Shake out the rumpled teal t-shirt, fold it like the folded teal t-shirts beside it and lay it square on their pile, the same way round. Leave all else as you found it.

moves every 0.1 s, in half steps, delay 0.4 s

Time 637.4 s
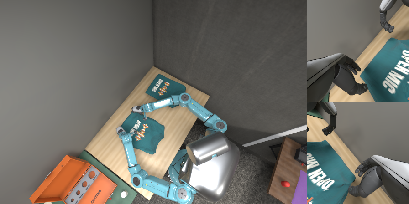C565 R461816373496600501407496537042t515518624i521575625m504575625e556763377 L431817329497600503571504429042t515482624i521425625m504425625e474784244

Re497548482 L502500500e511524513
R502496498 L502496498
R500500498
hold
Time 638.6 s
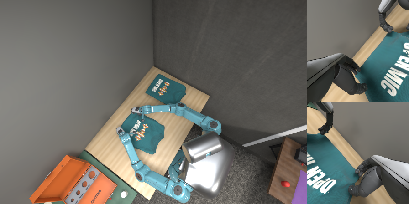C565 R456828376498600501411497546038t515521624i521574625m504574625e551792370 L427828333498600502569502427037t515479624i521427625m504426625e477800253

Rm500501500
hold
R500502498 L500502500
R498506496 L502506500
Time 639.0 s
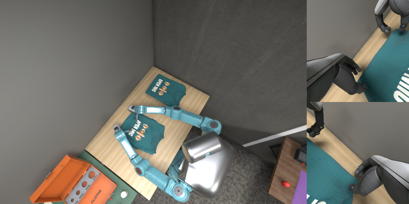C565 R448830380498600501419498559034t516523624i521572625m504572625e542786361 L420830338499600501565501424038t515479624i521426625m504426625e477793261

R498512494500500498500 L504512502498500500500
R498514494 L506514504498500498500
R498516494498500498500 L506516506498500498500
R498520496 L506520504
R498524496 L504524502
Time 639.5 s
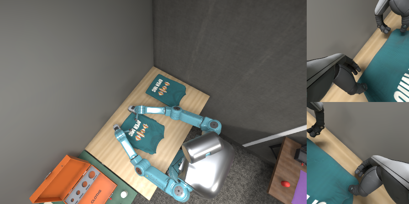C565 R448831380498600501419498559038t515521624i521574625m504573625e542786361 L420831338499600501565502424039t515480624i521426625m504426625e477793261

R500526498 L502526500
R502524498 L502524500
R502516500 L500516500
hold
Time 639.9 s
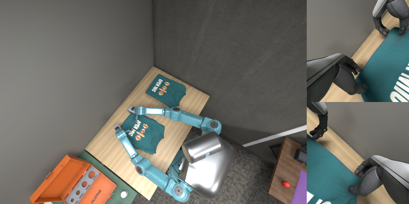C565 R448835379500600500419500559038t515521624i521574625m504573625e541787359 L421835339500600500565500424039t515480624i521426625m504426625e478794262

R500504500
Rt499499500
hold
hold
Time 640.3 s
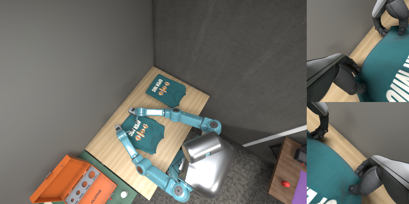C565 R448838378499600500419499559038t516521624i521574625m504573625e541788358 L421839339500600500565500424039t515480624i521426625m504426625e479795262

Rt499498501
Lt501500501
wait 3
Li500500501
Rt499498500
Lt501500500
hold
hold
Rm500501500 Lt501500499i500500499
hold
hold
Rt500497499
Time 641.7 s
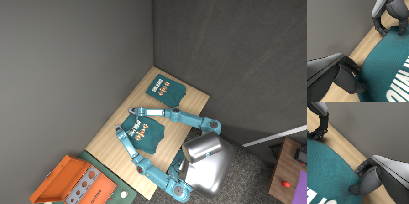C565 R448838378499600500419500559038t515520625i521574625m504574625e541788358 L421838339500600500565500424039t515480624i521427626m504426625e479795262

Rm500499500
Rt500500499i500498500m500498500 Li500501500m500502500
Rt500503501i500495500m500495500 L500504500t500496500i500504500m500505500
R500506500i500495500m500495500 L500506500m500505500
R500508500t500503501i500495500m500495500 Li500504500m500505500
Rt500505500i500494500m500495500 L500506500t500496500i500504500m500505500
Rt500506500i500494500m500495500 Li500504500m500506500
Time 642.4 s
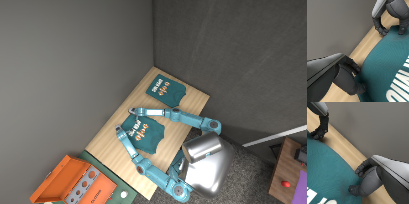C565 R448838378499600500419500559037t515520623i521573625m504573625e541788358 L421839339500600500565500424038t515480624i521427625m504427625e479795262

Ri500494500m500494500 Lt500496500i500505500m500506499
Rt500507500i500494500m500494500 Lt501495500i500505500m500506499
Rt500502499i500493499m500494499 Li500505500m500506500
Ri500493499m500493499 Lt501494500i500506500m500505500
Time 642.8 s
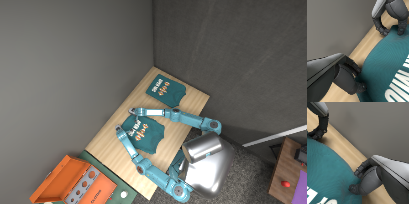C565 R448838378499600500419500559030t515522625i521566626m504568626e541788358 L421839339500600500565500424031t515478624i521431625m504433626e479795262

Ri500493499m500493499 Lt500494500i500506500m500506500
Ri500494500 Lt500498500i500507500m500507499
R502508502i500494500m500494500 Li500508499m500507499
Ri500494499m500494499 Li500508499m500507499
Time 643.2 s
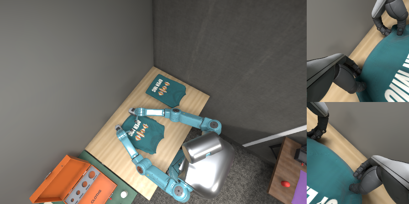C565 R448838378499600500419500559022t515523625i521559626m504562626e541788358 L421839339500600500565500424024t515476625i521436626m504438626e479795262

Ri500493498m500493499 L500508498i500508499m500507499
Ri500494499m500493499 Li500507499m500507499
Li500508499m501507499
Ri500497499m500494499 Li500507498m501507499
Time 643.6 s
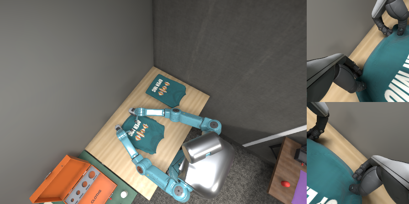C565 R448838378499600500419499559018t515523624i521554626m504557626e541788358 L421838339500600500565500424019t515477625i521442626m504443626e479795262

Rt501515497i499493497m500495497 Lt501491498m501504498
Rt503531491i497484492m501491495 Lt502474493i498514494m500508495
Rt505543482i496476487m501487492 Lt504460485i497521489m501513492
Rt506541481i496475485m501486492 Lt505458480i497525485m501514491
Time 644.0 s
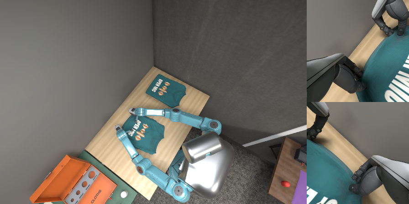C565 R448838378499600500419499559012t515522624i522548625m504551626e541788358 L421838339500600501565501424014t515477625i522449626m504449627e479795262

Li497525485m502514492
Rt506541480i496473484m501485492 Lt505460480i497526485
Lt505460480m502515492
Lt505459479i496527484m502516491
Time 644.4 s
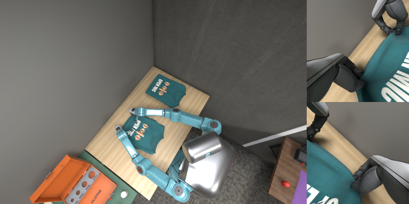C565 R448838378499600500419499559003t514530624i522547625m505548624e541788358 L422838339500600500565501424003t515470624i521452625m503452625e479795262

Rt506542480 Lt505458479i496527484
Lm502515491
Li496527484
Rt506542479m502485491 Lt505457479
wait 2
Lt505457478
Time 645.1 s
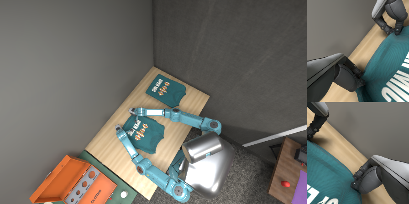C565 R448838378499600500419499559002t514531624i521547625m504548625e541788358 L421838339500600501565501424002t515469624i521453625m504452625e479795262

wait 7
R502506502 L500508498
R502498500502500502500 L500498498502500502500
R502488500504500504500 L500488498504500504500
R502480500506500506500 L500480496506500504500
R502474500506500506500 L500476498506500504500
R502474500504500506500 L500476498506500504500
R502474498504500506500 L502474496506500506500
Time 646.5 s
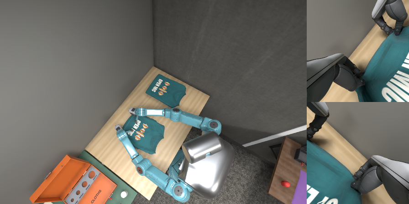C565 R448838378498600501419498559002t514531624i521547625m504548625e542789359 L422838339499600501565502424002t515469624i521452625m504452626e479795262

R508468496508500510500 L508466492510500508500
R514460493509500512500 L512458491512500509500
R518456491509500512500e528506533 L515454489512500511500
R518454491509500514500 L515454487514500511500
